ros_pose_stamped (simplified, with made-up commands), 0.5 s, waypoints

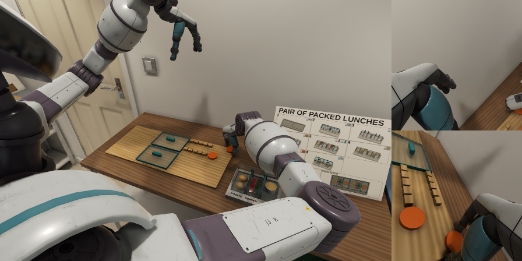R 804 66 27, 8 -2 -100, 48 88 2, 29, tips 21 24 153, 22 92 155, 9 54 90. L 720 241 487, 0 0 -100, -100 0 0, 119, tips 22 14 152, 30 -130 154, 6 -130 154. Base. Camera 88 -388 716, 59 57 -57, 66 -75 -6
right_pose: {position: {x: 0.8035, y: 0.0657, z: 0.0270}, orientation: {x: 0.247, y: 0.968, z: 0.000, w: 0.040}}
right_gripper: {position: 0.0289}
right_thumb: {thumb_x: 0.0214, thumb_y: 0.0237, thumb_z: 0.1533}
right_index: {index_x: 0.0220, index_y: 0.0922, index_z: 0.1546}
right_middle: {middle_x: 0.0088, middle_y: 0.0538, middle_z: 0.0898}
left_pose: {position: {x: 0.7198, y: 0.2413, z: 0.4870}, orientation: {x: -0.707, y: 0.707, z: 0.001, w: 0.000}}
left_gripper: {position: 0.1190}
left_thumb: {thumb_x: 0.0215, thumb_y: 0.0136, thumb_z: 0.1519}
left_index: {index_x: 0.0299, index_y: -0.1296, index_z: 0.1536}
left_middle: {middle_x: 0.0058, middle_y: -0.1301, middle_z: 0.1545}
base: {forward: 0.0000, left: 0.0000, turn_left: 0.000}

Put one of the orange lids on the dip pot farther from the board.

right_pose: {position: {x: 0.8033, y: 0.0655, z: 0.0278}, orientation: {x: 0.246, y: 0.968, z: 0.001, w: 0.039}}
right_gripper: {position: 0.0227}
right_thumb: {thumb_x: 0.0214, thumb_y: 0.0289, thumb_z: 0.1533}
right_index: {index_x: 0.0220, index_y: 0.0873, index_z: 0.1546}
right_middle: {middle_x: 0.0088, middle_y: 0.0544, middle_z: 0.0927}
left_pose: {position: {x: 0.7195, y: 0.2400, z: 0.4877}, orientation: {x: -0.707, y: 0.707, z: 0.001, w: 0.001}}
base: {forward: -0.0001, left: -0.0002, turn_left: 0.000}
